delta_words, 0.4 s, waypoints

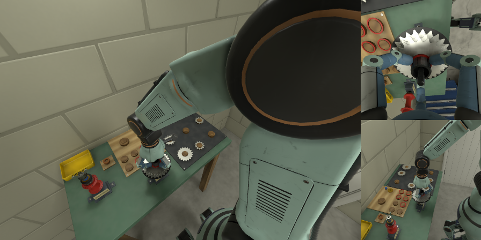R -101 530 274, -1 100 0, 0 0 -100, 34, tips 0 -25 132, 22 13 132, -22 12 132. Base. Camera 645, 0 71 70, 100 0 0

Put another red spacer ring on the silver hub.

R up 6 tipaway 0 open 23t500488506i514508510m487507509 B500500500
